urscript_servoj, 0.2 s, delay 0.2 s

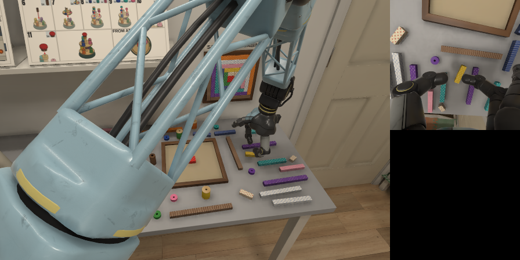R joints 25 55 8 87 -1 40 -48, 767 -227 77, 1 11 -99, 88 48 6, 28, tips 0 -27 158, 30 124 157, 0 24 161, -30 125 157. Torso joints 541. Camera 92 -165 679, 75 19 -63, 25 -97 1
servoj([0.4432, 0.9542, 0.1413, 1.5236, -0.0199, 0.7001, -0.8441])
rq_move(208)
set_thumb([0.000, -0.027, 0.158])
set_index([0.030, 0.124, 0.157])
set_middle([0.000, 0.024, 0.161])
set_ring([-0.030, 0.125, 0.157])
set_torso([0.541])

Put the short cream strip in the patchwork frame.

servoj([0.4731, 1.0193, 0.0412, 1.3733, 0.1360, 0.7467, -0.5244])
set_ring([-0.030, 0.124, 0.157])
